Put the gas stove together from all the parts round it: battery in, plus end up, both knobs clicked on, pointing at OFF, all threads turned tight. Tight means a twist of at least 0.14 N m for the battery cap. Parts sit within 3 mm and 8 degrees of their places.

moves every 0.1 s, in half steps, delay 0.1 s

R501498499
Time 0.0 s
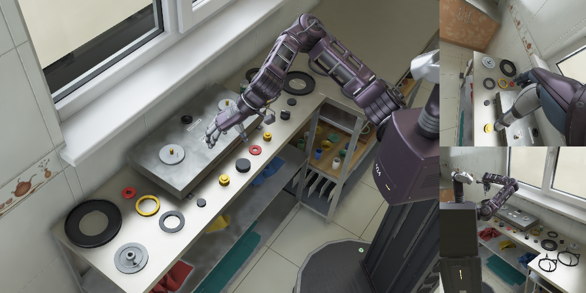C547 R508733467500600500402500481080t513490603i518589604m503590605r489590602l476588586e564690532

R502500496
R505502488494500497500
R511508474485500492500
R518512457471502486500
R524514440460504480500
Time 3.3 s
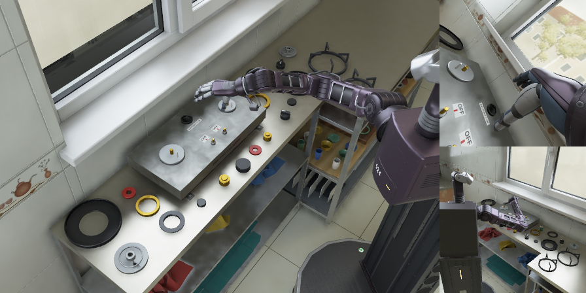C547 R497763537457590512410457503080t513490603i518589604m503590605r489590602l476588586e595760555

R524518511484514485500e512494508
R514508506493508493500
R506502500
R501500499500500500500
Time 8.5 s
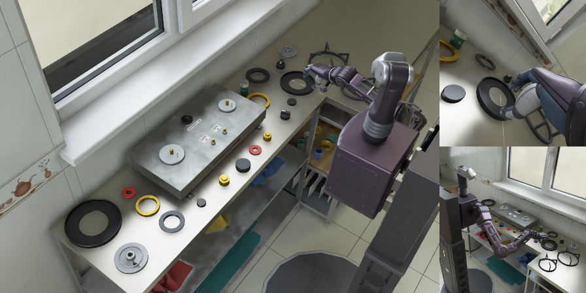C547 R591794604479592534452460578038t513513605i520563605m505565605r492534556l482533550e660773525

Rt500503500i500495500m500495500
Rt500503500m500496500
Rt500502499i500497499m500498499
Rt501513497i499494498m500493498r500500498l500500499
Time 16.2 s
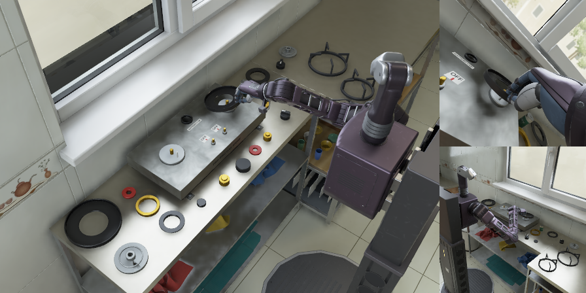C547 R521777558468591525428459556000t511538601i520546605m505546606r491536547l482535543e611778538

R503498497
hold
hold
hold
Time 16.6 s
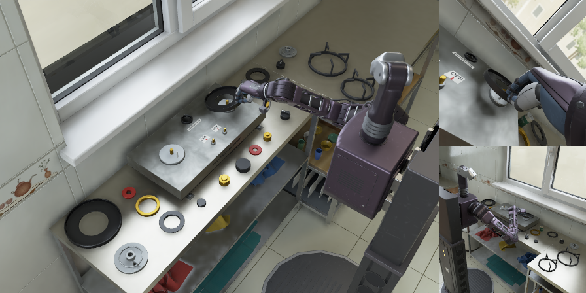C547 R521777557468591525428459556000t511538601i520545605m505546606r491536547l482535543e612778538

R500502500499500496500
R500508500496500493500
R500514500493500490500
R500518497493500490500t509529482i494475485m498473477
R502516496492500491500e495492507
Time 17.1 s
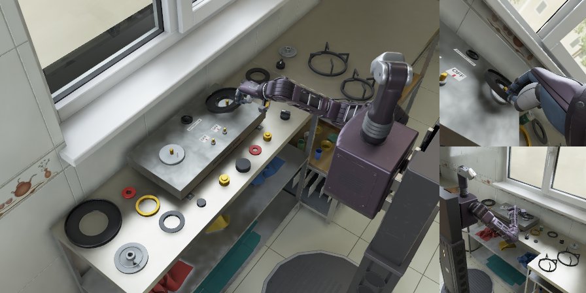C547 R521779558472593523426464557000t511538601i520545605m505546606r491536547l482535543e611778539

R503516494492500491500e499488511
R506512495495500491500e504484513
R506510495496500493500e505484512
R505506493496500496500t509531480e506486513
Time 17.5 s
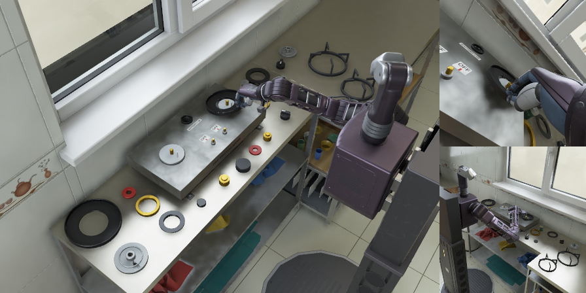C547 R522783557479596518424472559000t512537602i519545605m505545606r491536547l482535543e611775541

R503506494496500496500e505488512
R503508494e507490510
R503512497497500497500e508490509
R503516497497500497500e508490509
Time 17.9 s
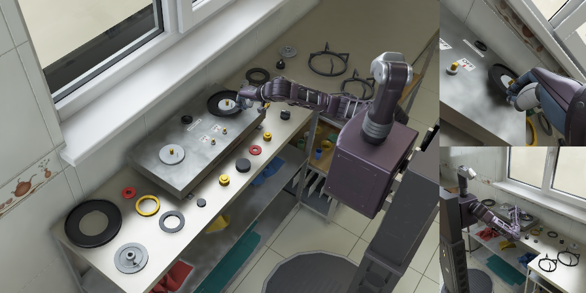C547 R523784556481597515424475560000t512537602i519545605m505545605r491536547l482535543e612773543

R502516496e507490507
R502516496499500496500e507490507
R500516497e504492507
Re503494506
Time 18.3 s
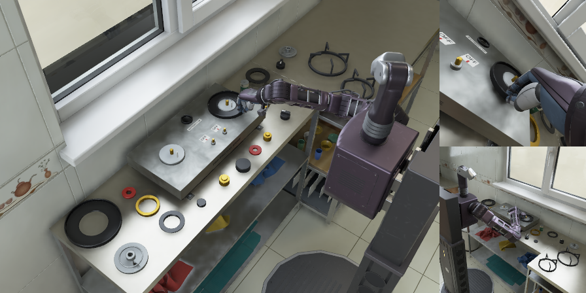C547 R523788556483597514423478560000t512536603i519544605m505544605r491536547l482535543e613771544

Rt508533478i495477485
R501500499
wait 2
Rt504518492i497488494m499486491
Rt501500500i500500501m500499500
